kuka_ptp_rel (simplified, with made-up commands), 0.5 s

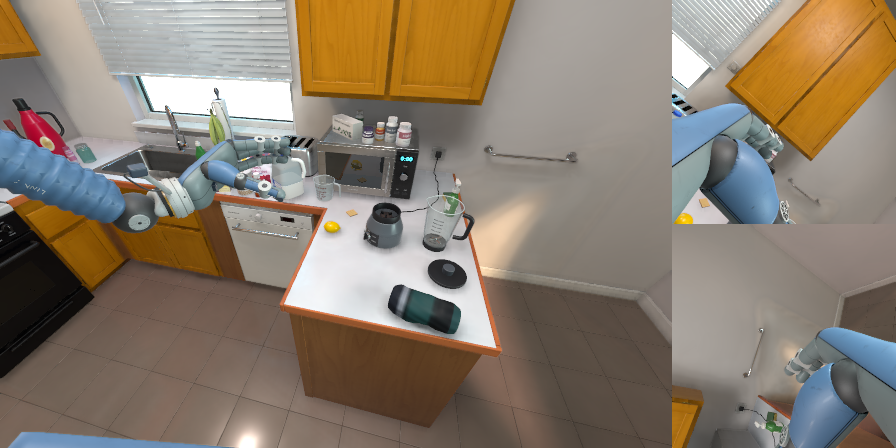R joints 132 11 -68 134 -52 95 141, 513 -649 501, 88 46 -11, 38 -83 -40, 154, tips 26 -17 196, 37 167 199, 7 168 200, -22 168 194. L joints 133 41 9 115 103 -57 -102, 686 179 489, 15 -98 -13, -96 -12 -24, 154, tips 26 17 196, 37 -167 199, 7 -168 200, -22 -169 194. Torso joints 453. Camera 107 4 774, 79 5 -62, 6 -100 0

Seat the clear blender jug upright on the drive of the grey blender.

R: PTP_REL {A1 -1.98, A2 -3.95, A3 3.08, A4 -1.00, A5 2.75, A6 -3.20, A7 -2.13}
L: PTP_REL {A1 -0.05, A2 -0.07, A3 0.05, A4 -0.06, A5 0.05, A6 0.08, A7 0.06}
